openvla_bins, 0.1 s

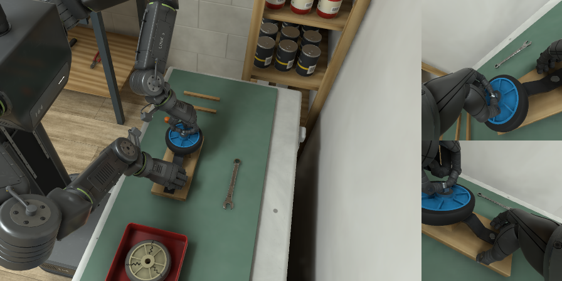R -116 93 979, 4 28 96, 97 21 -10, 65, tips 13 1 105, 18 78 105, 4 78 105, -10 79 101, -23 80 90. L -77 -23 1005, -6 60 80, -100 -9 -1, 3, tips 14 -27 90, 16 -48 91, 6 -36 61, -8 -34 54, -18 -33 49. Base. Camera 886, 5 -61 -79

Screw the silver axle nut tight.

128 128 128 128 128 128 205 128 128 128 128 128 128 128 128 128 128 128 128 128 128 128 129 128 128 126 152 159 0 129 127 128 128 129 128 128 128 127 128 128 127 129 128 127 128 128 128
